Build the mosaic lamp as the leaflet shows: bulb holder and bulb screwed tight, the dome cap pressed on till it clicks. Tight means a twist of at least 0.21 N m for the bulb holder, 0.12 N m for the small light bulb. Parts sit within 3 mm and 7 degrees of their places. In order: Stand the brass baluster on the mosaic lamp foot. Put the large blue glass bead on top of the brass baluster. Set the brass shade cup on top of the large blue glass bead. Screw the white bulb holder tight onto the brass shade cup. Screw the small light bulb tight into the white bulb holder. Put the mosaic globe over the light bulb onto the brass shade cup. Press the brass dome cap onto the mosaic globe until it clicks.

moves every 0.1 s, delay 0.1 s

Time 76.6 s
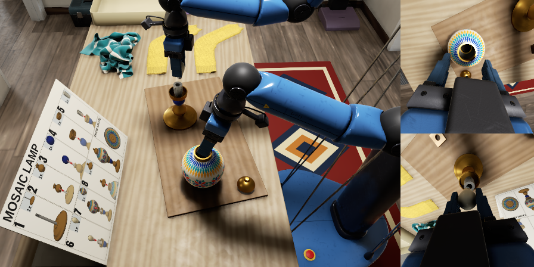C551 R484661440500600500483500401034e563610447 L505664376473596510534500594066e597621348

hold
hold
R500504500
hold
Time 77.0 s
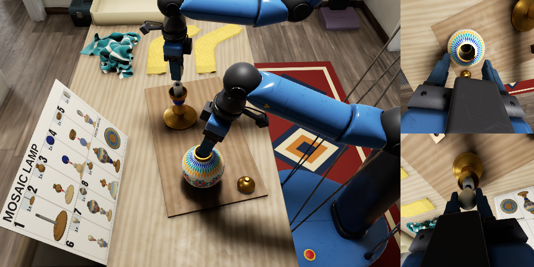C551 R483664440500600500486500401034e563610447 L505664376472596510534500594066e597621348

R499508498
R498513497
R499515498
R500513499
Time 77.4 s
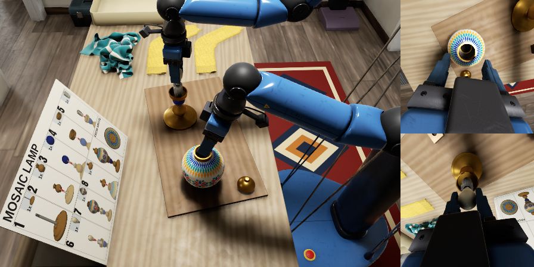C551 R483667440500600500485500401034e562609447 L505664376473596510534500594066e597621348

R500509500
hold
hold
R500506499
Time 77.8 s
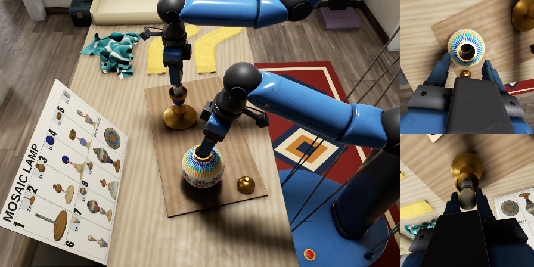C551 R483668440500600500485500401034e562609447 L505664376472596510534500594066e597621348

R500506499500504500500
R500506499500525500500
R500506499500547500500
R500506499500556500500
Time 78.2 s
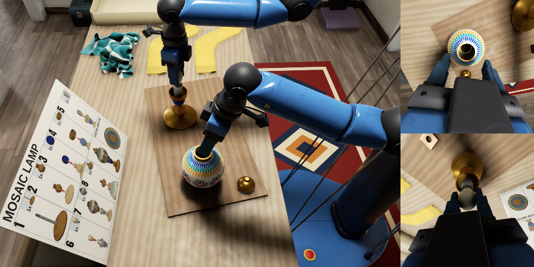C551 R483668440500600500460500408034e562609447 L505664376472596510534500594066e597621348

R499506499499559500500
R499506499499559500500
R499506499500559500500
R498506498500559500500
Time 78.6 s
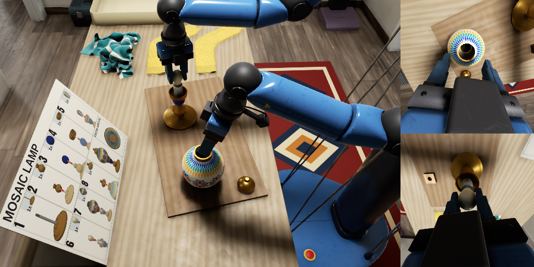C551 R483668440500600500401500484034e562609447 L505664376472596510534500594066e597621348

R498506498500559500500
R498506499500559500500
R499506499500559501500
R499506499500559501500
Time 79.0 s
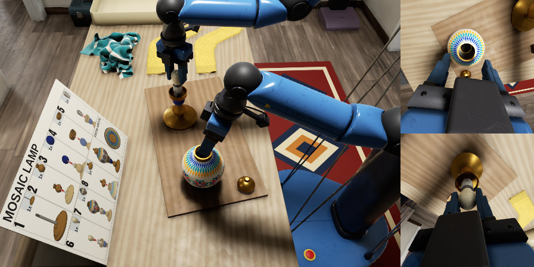C551 R483668440500600501426500567034e562609447 L505664376472596510534500594066e597621348

R498506499499559501500
R498506499499559500500
R498506499500559500500
R498506499500559500500
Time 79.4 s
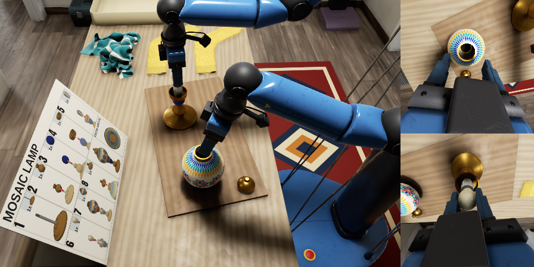C551 R483668440500600500506500600034e562609446 L506664376472596510534500594066e597621348

R498506499500559501500
R498506500500559501500
R498506500499559500500
R498505500499559500500
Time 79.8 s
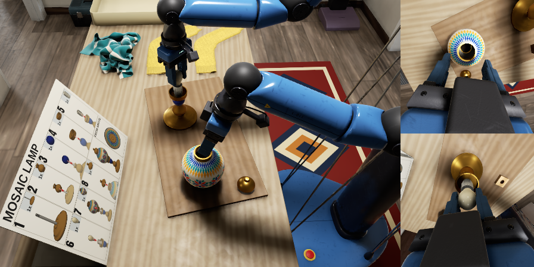C551 R483668440500600500575500566034e562609446 L505664376472596510534500594066e597621348

R498505500500559501500
R498505500500559501500
R498505500500559500500
R498505500500558500500
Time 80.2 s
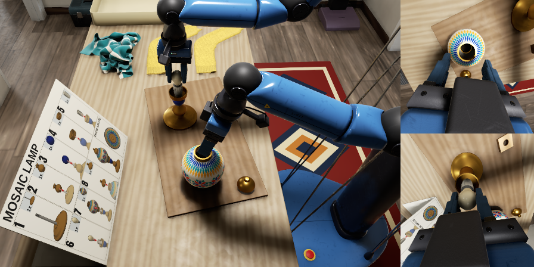C551 R483668439500600500599500483034e562609447 L505664376472596510534500594066e597621348

R498505500500559501500
R499505500500559501500
R499505500500555500511
R499505500500534500500
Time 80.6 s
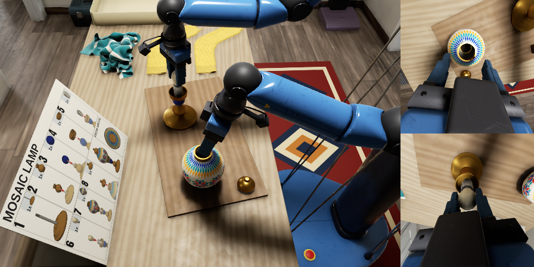C551 R482669440500600500541500409034e562609447 L505664376472596510534500594066e597621348

R499505500500512500500
hold
hold
hold
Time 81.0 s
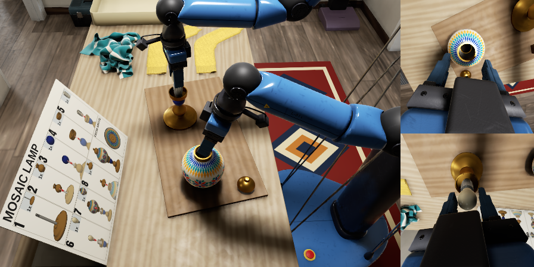C551 R482669439500600500531500405045e562609447 L505664376473596510534500594066e597621348

hold
hold
hold
R500504500500475500500
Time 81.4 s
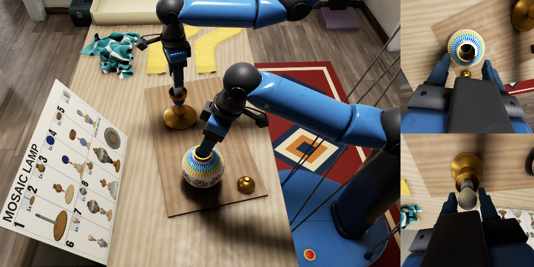C551 R482669440500600500531500405045e562609447 L505664376472596510534500594066e597621348

R500504500500450500500
R500503499500443500500
R500503499500442500500
R500503500500441500500
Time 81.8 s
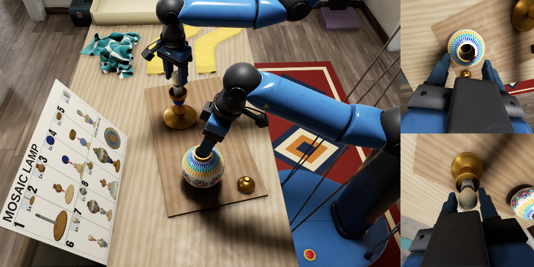C551 R482669439500600500585500448045e562609447 L505664376473596510534500594066e597621348

R500504500500441500500
R500504500500442500500
R500504500500442500500
R501503500500442500500
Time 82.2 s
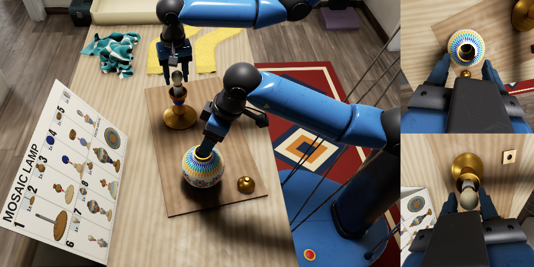C551 R482669439500600500590500544045e562609446 L505664376472596510534500594066e597621348

R501503500500442500500
R500504500500442500500
R500504500500441500500
R500503500500441500500
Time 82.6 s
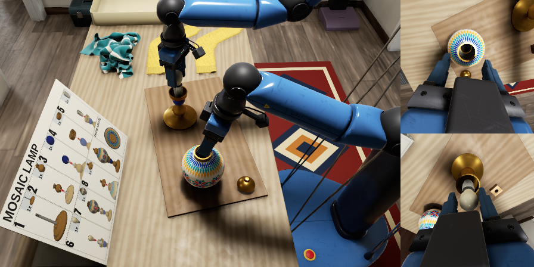C551 R482669439500600500521500598045e562609447 L505664376472596510534500594066e597621348

R500504500500442500500
R500504500500442500500
R500503500500442500500
R500503500501441500500
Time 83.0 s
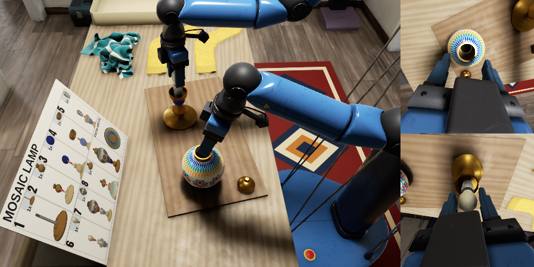C551 R482669439500600500446500584045e562609447 L505664376473596510534500594066e597621348

R501504500501441500500
R501504500500442500500
R500503500500442500500
R500503500500442500500
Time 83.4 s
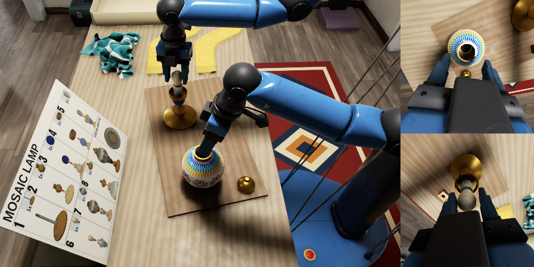C551 R482669439500600500400500499045e562609447 L505664376472596510534500594066e597621348

R500504500500442500500
R500504500500442500500
R500503500500442500497
R500503500500441500500
